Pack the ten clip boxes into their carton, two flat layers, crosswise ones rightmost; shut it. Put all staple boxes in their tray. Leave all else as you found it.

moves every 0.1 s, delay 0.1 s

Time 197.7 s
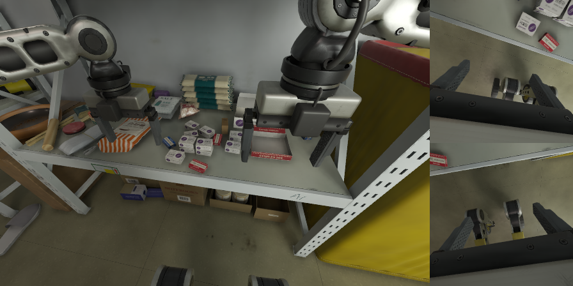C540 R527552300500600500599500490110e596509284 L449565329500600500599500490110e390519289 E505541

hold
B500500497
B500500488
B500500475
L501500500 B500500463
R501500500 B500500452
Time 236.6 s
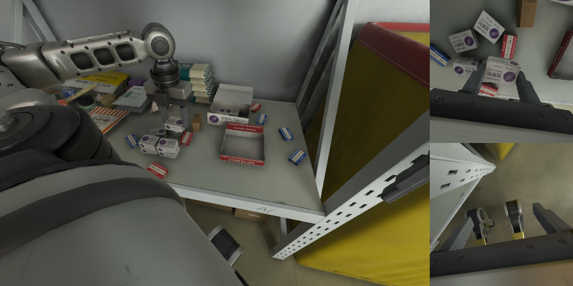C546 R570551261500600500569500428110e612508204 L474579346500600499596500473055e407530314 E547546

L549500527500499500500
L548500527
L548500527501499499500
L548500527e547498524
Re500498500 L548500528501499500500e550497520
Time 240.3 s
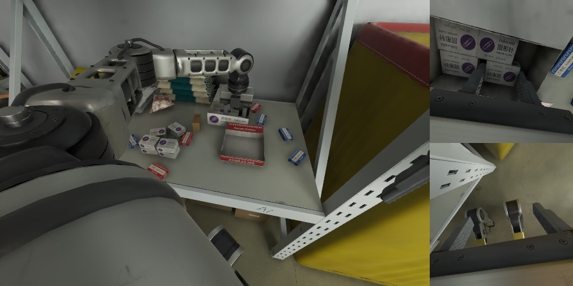C546 R570551261500600500569500428110e612508204 L520598374500600500597500477055e456535343 E547546

L500500500500500500505
hold
hold
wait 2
L500497500502500507500
L500494500503500513500
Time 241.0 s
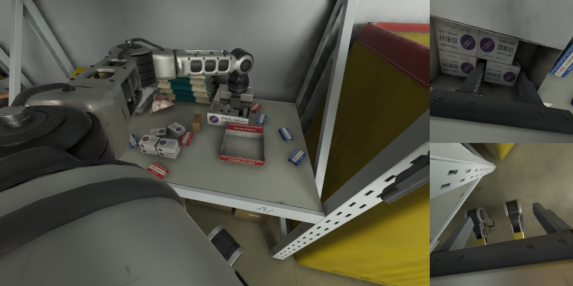C546 R570551261500600500569500428110e612507204 L520598374500600500597500477060e456535343 E547546

L501494500503500513500
L500495500503500510500
L497497501502500506500
L495499501
L493501502
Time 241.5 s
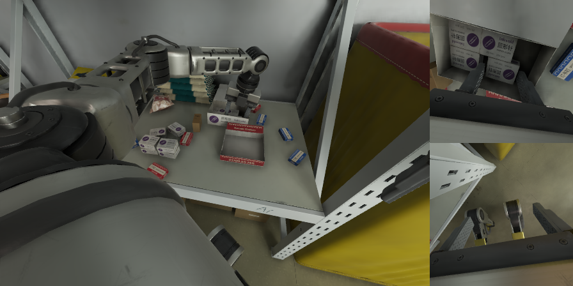C546 R570551261500600500569500428110e612507204 L520596374481598505595520477060e464534343 E547546

L492501502
L492500502
L493500502
hold
hold
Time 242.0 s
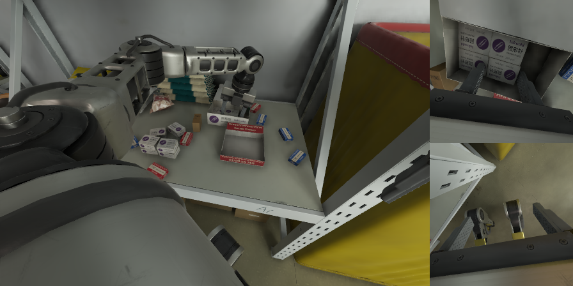C546 R570551261500600500569500428110e612507204 L516596375481598505595520477060e461534343 E547546

L500500500
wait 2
L502500499
L504499499
L503493499
L501484500
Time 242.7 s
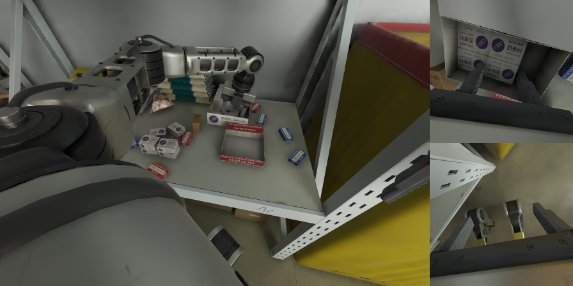C546 R570551261500600500569500428110e612507204 L517596375481598505595520477060e462534343 E547546

L497470499500501500500
L490460497499503499500
L475465494499507497500
L460478490498510496503
L452490488498512495500
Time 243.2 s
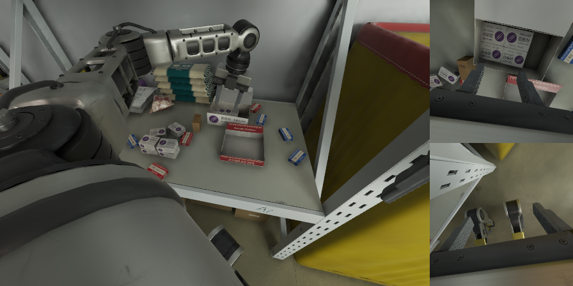C546 R566550266500600500568500427110e607506208 L507579378484599506594517469060e451528348 E547546

L450497487498514495500
L448501486497514495500
L447501486496514495506
L447502485496514495500
L450505486497513496500
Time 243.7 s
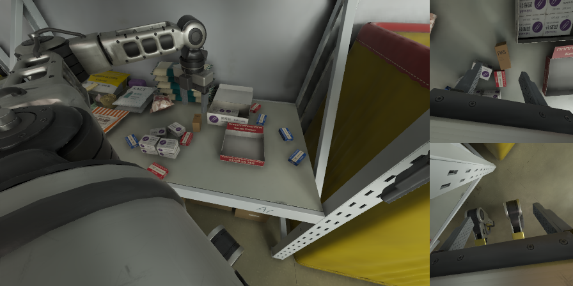C546 R570551261500600500569500428110e612508204 L481578365495600503584506446069e424530330 E547546

L461515489497510497500e470503472
L475523493498507498500e482504481
L487517497
L496505499500501500500
hold
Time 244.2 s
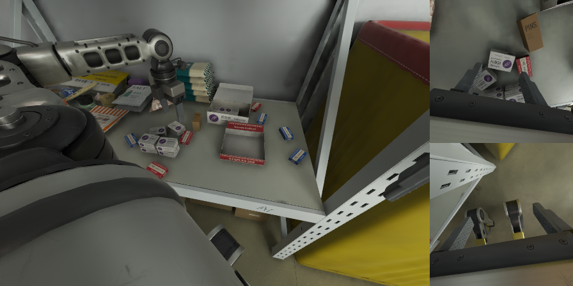C546 R570550261500600500569500428110e612507204 L466584361500600501576500435069e409529317 E547546

hold
L500511500
L500521500
L500525500
L500523500
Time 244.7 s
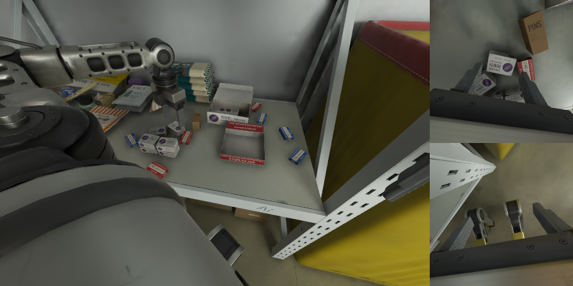C546 R570550261500600500569500428110e612507204 L466590361500600500576500435069e409529317 E547546

L500517501500500500500
L500510500
L501504500
hold
hold
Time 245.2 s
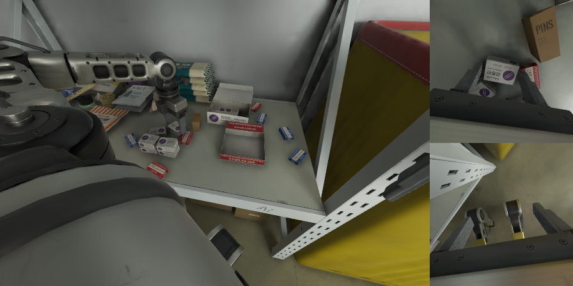C546 R570550261500600500569500428110e612507204 L466597361500600500576500435069e409529318 E547546

hold
L500500500500500500494
hold
hold
L500500500500500500494
hold
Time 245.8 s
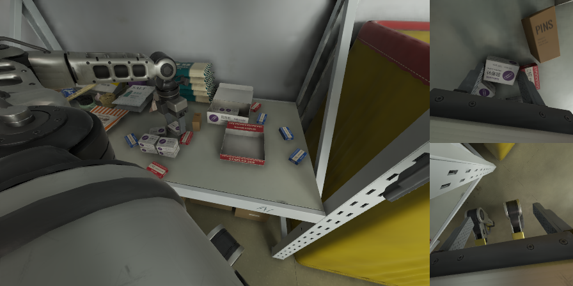C546 R570550261500600500569500428110e612507204 L466597361500600500576500435056e409529318 E547546

L500500500500500500495
hold
hold
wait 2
L500488500
L501474500
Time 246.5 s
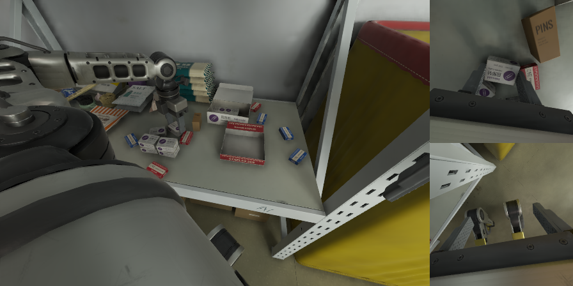C546 R570550261500600500569500428110e612507204 L466596361500600500576500435055e409529318 E547546

L505463502500503500500
L511460503500506500500
L522468505500511500500
L530481508500515500500
L534492509500517500500e526498524
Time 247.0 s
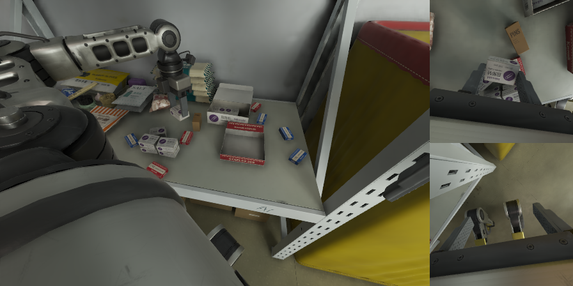C546 R570550261500600500569500428110e612507204 L473579363500600500567500426055e412529321 E547546

L535498509500518500500e527497522
Re500499500 L535501509500518500500e528497521
L535501509500518500500e529498519
L535499509500517500500e529498517
L534500508500517500500e531498516
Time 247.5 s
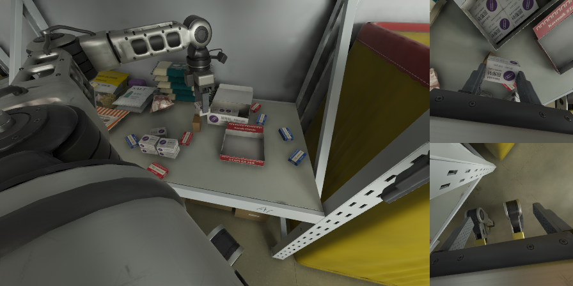C546 R570551261500600500569500428110e612507204 L492578368500600500538500408055e427529333 E547546

L534500509500518500500
L535500509501518500500
L535500508501517500500
L535500509500517499500
L534500509500518499500
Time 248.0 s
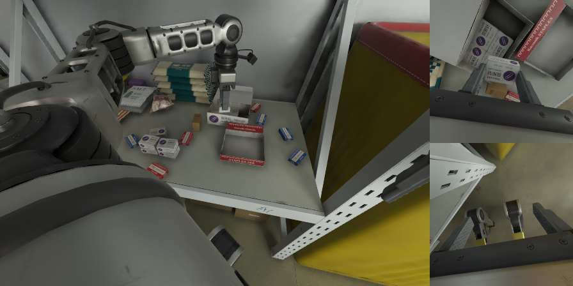C546 R570551261500600500569500428110e612507204 L511578372500600500506500400055e445528341 E547546

L534501508500517500500
L532502508500516500500
L527504507500514500500
L515503504501508500500
L505501501
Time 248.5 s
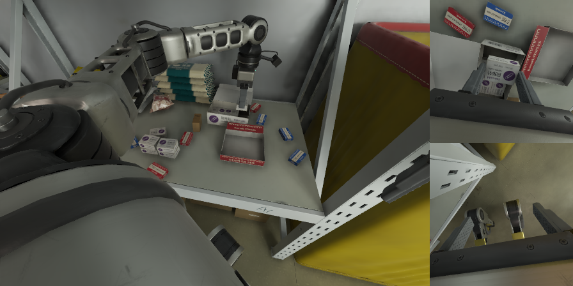C546 R570551261500600500569500428110e612507204 L528580377499600499477499403055e463529343 E547546

hold
hold
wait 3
L499499500
hold
hold
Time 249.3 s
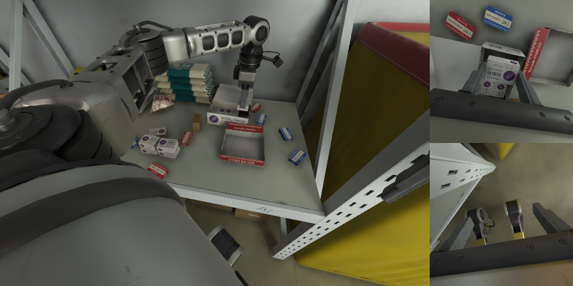C546 R570551261500600500569500428110e612507204 L528580377500600500476500403055e464529343 E547546

hold
L500508500
L501516500e500504501
L501520500500501500500e500504500
L501519500e501506500
L500515500e500506500
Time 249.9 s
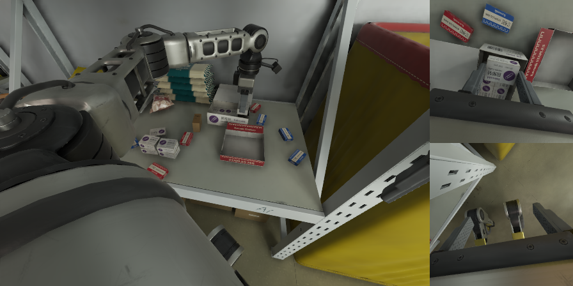C546 R570551261500600500569500428110e612507204 L528585377500600500476500403055e464530343 E547546

L500509500e500503500
L500504500
hold
hold
hold
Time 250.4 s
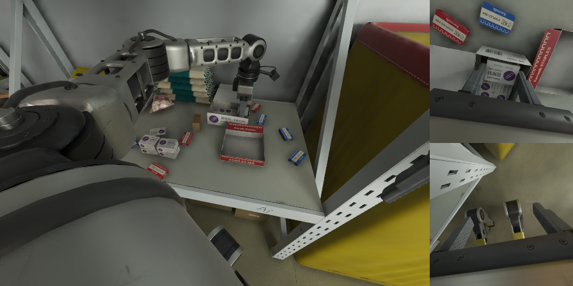C546 R570551261500600500569500428110e612507204 L528590377500600500475500403055e464532343 E547546

L502500500
L504500499
L504500499
hold
L501502500
L501504500
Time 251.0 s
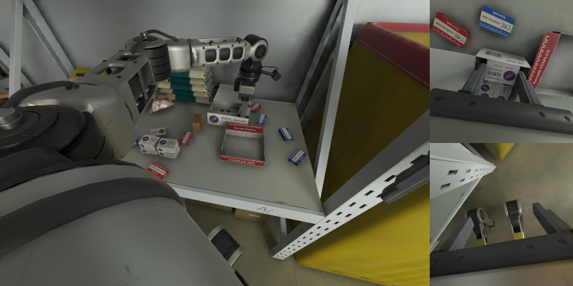C546 R570551261500600500569500428110e612507204 L529590377500600500476500403055e465532343 E547546

L500506500
L500506500
L500504500
L500502500
hold
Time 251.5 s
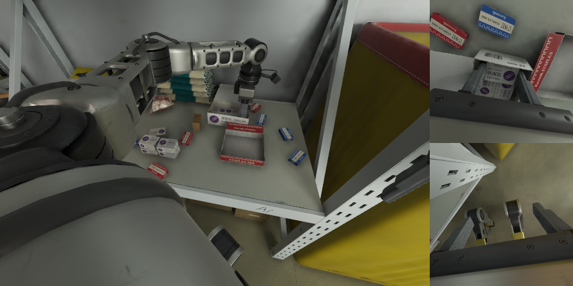C546 R570551261500600500569500428110e612507204 L530593377500600500475500403055e466533343 E547546

hold
L500505500
L500511500
L500511500
L499507500
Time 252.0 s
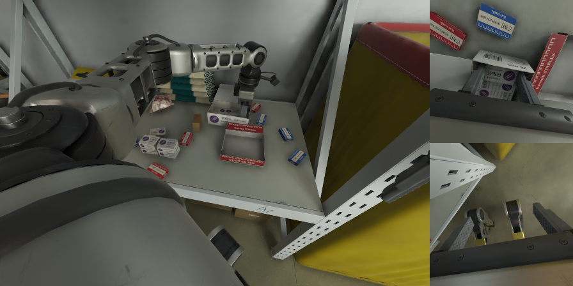C546 R570551261500600500569500428110e612507204 L530595377500600500475500403055e466534343 E547546

hold
L500501500
hold
hold
L500500500500500500503
hold
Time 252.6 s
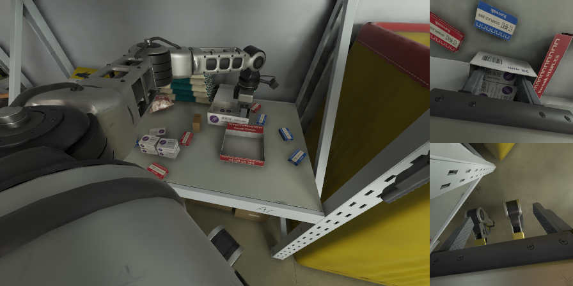C546 R570551261500600500569500428110e612507204 L529597377500600500475500403055e466535343 E547546

hold
hold
L500486500
L499472500
L494462498500496500500
L488462496500491500500
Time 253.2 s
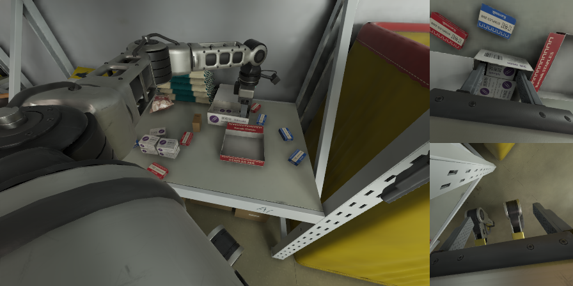C546 R570551261500600500569500428110e612507204 L529591377500600500476500403058e465533343 E547546

L482472495500486500500e480487498
L477487494499483500500
L474496493499482500500
L474499493500482500500
L475500493500481500500
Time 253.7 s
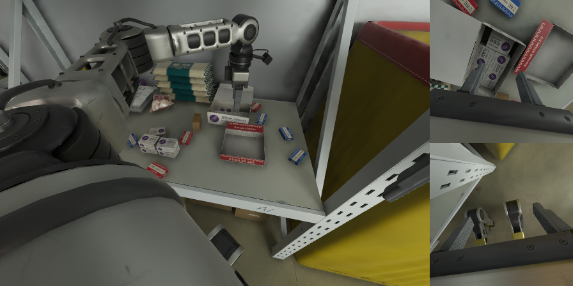C546 R570550261500600500569500428110e612507204 L519578374500600500501500400058e454528343 E547546

L475500494500481500503
L474500494500481500500
L474500493499481500500
L475500493499482500500
L475500493500482500500
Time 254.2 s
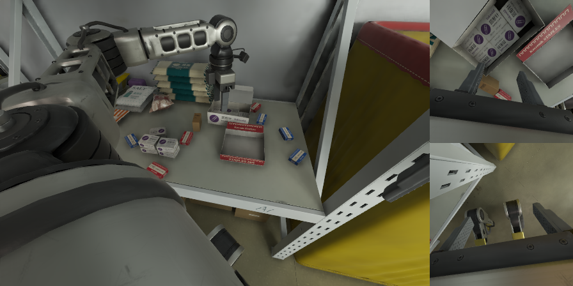C546 R570550261500600500569500428110e612507204 L505578370500600500537500407061e440529339 E547546

L474501493500481501500
L474501493499481501503
L475500493499482500500
L475500493500482500500
L474500493500481500500
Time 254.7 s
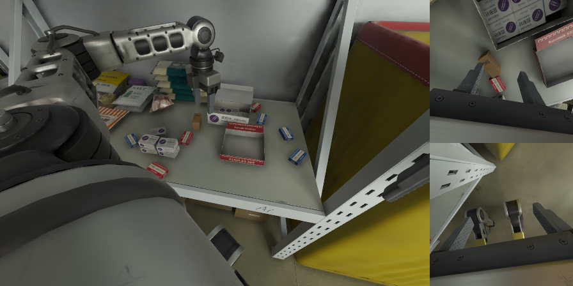C546 R570550261500600500569500428110e612507204 L491579366500600500567500425064e427529333 E547546

L474500493500481500500
L475500493500482500500
L475500493500482500500
L474500493500481500500
L474500493499481500503
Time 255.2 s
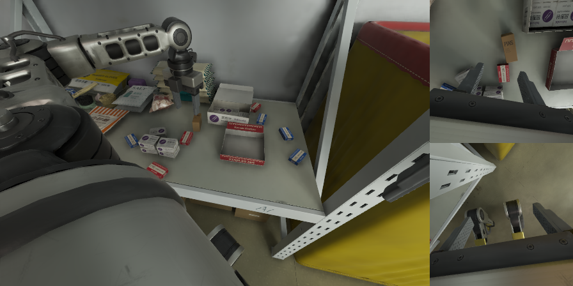C546 R570550261500600500569500428110e612507204 L477579362500600500588500453064e416530324 E547546

L475500493499482500500
L475500493500482501500
L474500493500481501500
L474501493500481500500
Re501500500 L475503493500481500500e486504480
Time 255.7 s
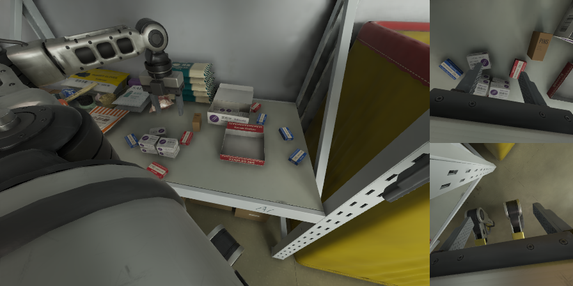C546 R570550261500600500569500428110e612507204 L463579358500600500599500488067e406530314 E547546

L476506494500482500500
L479514495500485500503
L483520495499488500500
L491514497
L497505500500498500500
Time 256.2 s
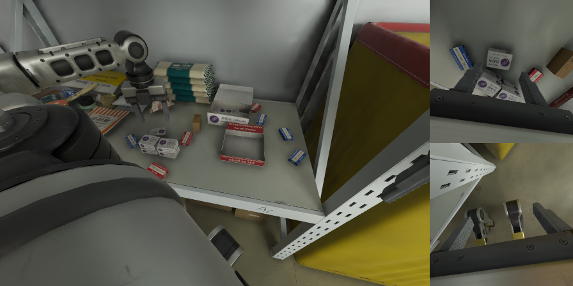C546 R570551261500600500569500428110e612508204 L451585355500600500598500518070e400531304 E547546

hold
hold
hold
hold
L500510500
L500521500
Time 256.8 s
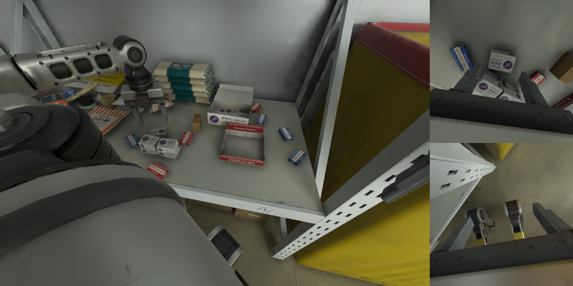C546 R570551261500600500569500428110e612508204 L450588355500600500598500520070e400531303 E547546

L500525500
L500523500
L500517500
L501510500
L501504500
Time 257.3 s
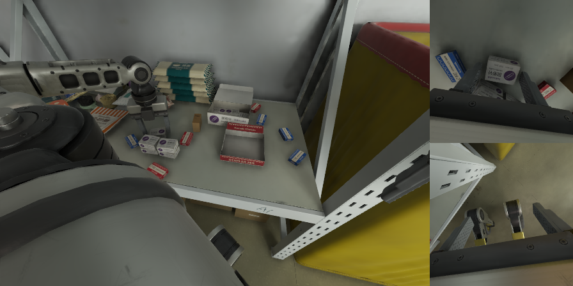C546 R570551261500600500569500428110e612508204 L450598355500600500598500520070e400530304 E547546

hold
L500500500
hold
L500500500500500500494
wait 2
L500500500500500500494
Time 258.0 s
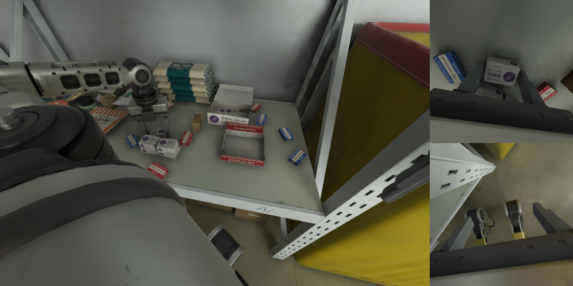C546 R570551261500600500569500428110e612508204 L450599355500600500598500520064e400530305 E547546

hold
L500500500500500500494
hold
hold
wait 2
L500488500e499503498
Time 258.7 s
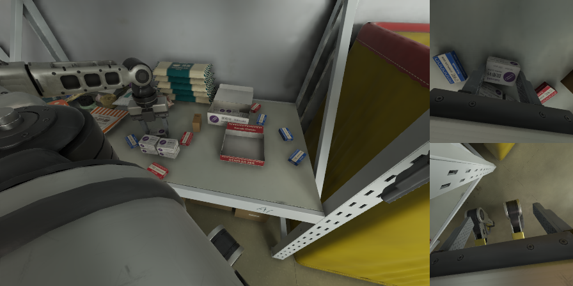C546 R570551261500600500569500428110e612508204 L450599355500600500598500520055e400530305 E547546

L503475501e499503499
L512468506500503500500e505502509
L522468512500505500500
L533477518500507500500
L541489522500509500500
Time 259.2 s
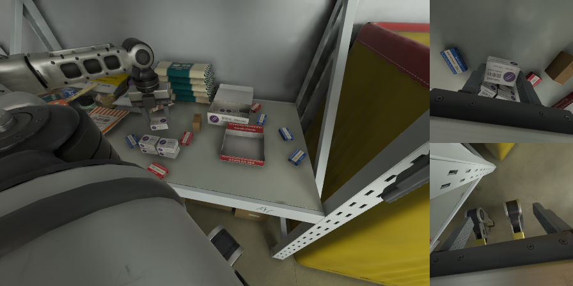C546 R570551261500600500569500428110e612508204 L457585358500600500599500515055e405531312 E547546

L544496523500510500500
L544497523500510500500
L544497524500510500500
L544497524501510500500
L544497523501509500500
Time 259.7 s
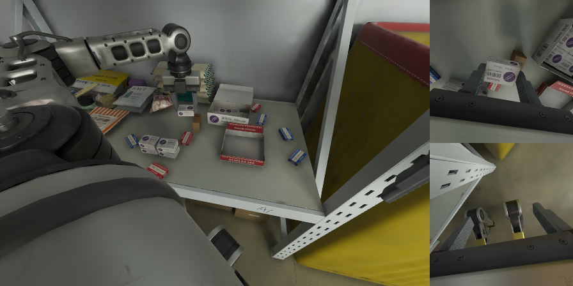C546 R570551261500600500569500428110e612508204 L479582370500600499600500498055e420530328 E547546

Re500500500 L544497523501509500500e543496523
L543497523500510500500e545495520
L541497523500509500500e545495516
L534498519501507499500
L525498513501506499500
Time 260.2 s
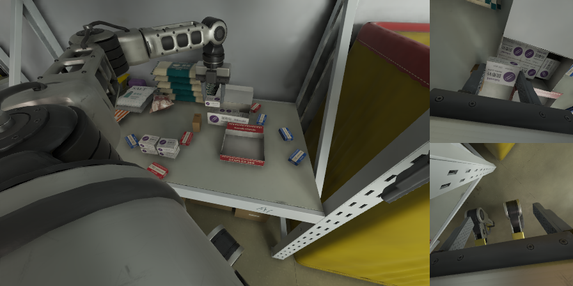C546 R570551261500600500569500428110e612508204 L502581383499600499598500481055e445528340 E547546

L513499507
hold
hold
hold
L500511500
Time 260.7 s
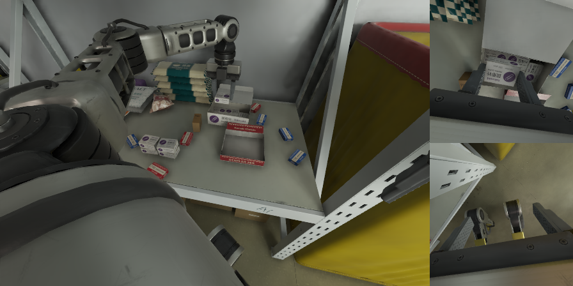C546 R570551261500600500569500428110e612508204 L509581386500600500597500475055e452528342 E547546

L500522501
L500525502500499500500
L501520503
L501514503
L500509501
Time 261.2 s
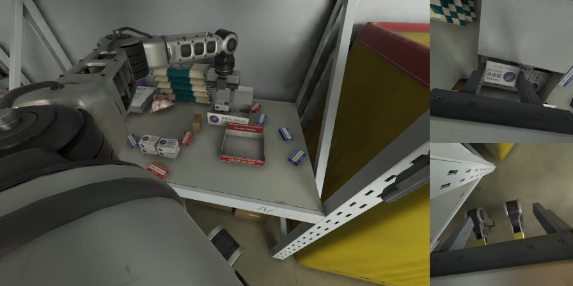C546 R570551261500600500569500428110e612508204 L509590387500600500597500476055e453531342 E547546

hold
L500501500
hold
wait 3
L501500499
hold
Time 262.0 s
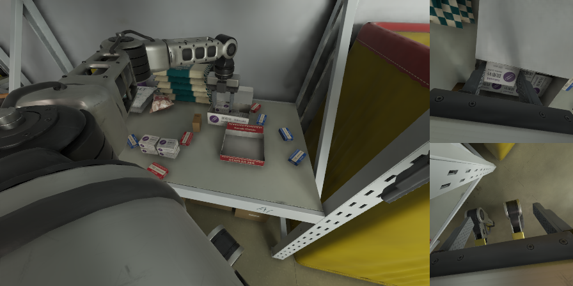C546 R570551261500600500569500428110e612508204 L509592388500600500597500476055e453532342 E547546

hold
hold
L500500500500500500505
hold
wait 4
L499486499
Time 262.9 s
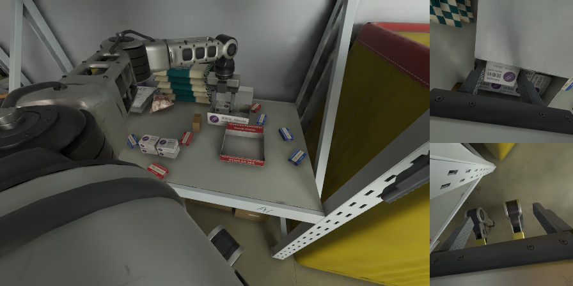C546 R570551261500600500569500428110e612508204 L510592387500600500597500476060e453532342 E547546

L497473496
L486472485500499500500
L473481472500498500503
L465489464500497500500
L463494460500497500506
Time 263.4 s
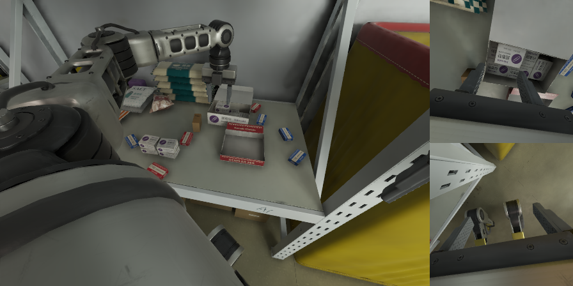C546 R566550266500600500568500427110e607507208 L501581386500600500597500477060e441528346 E547546

L462497459499497500500
L461498459499497501509
L461498459499498501500
L462498459499498500506
Re500500500 L462498459499497500500e462504463
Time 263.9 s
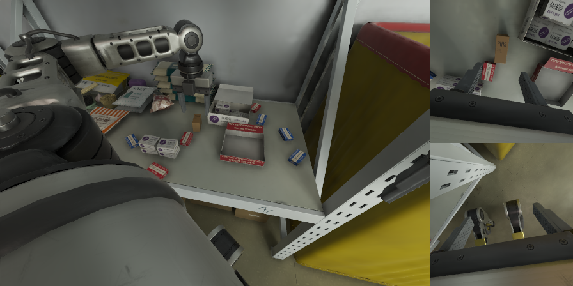C546 R570551261500600500569500428110e612508204 L483580359500600501598500482069e419530327 E547546

L463498460499497500500e465507460
L470498466499498500500
L478499475499498500500
L487500487
L495500496
